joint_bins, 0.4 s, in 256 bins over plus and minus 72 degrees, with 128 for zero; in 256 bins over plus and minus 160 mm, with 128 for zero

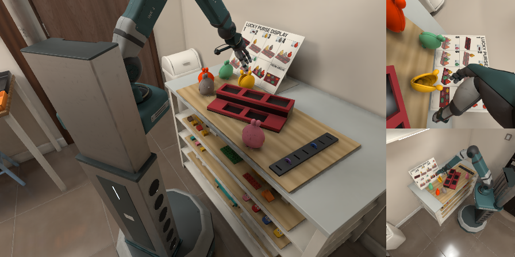R joints 25 35 108 -5 -45, 600 -270 967, 2 -49 -87, 98 16 -6, 89, tips 15 -5 124, 21 99 126, 4 99 125. Torso joints 681. Base. Camera -439 -507 1440, 67 38 -63, 42 -90 -9

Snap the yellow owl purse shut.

126 133 122 129 128 237 128 128 128 128 128 128 128 128 128 128 128 128 128
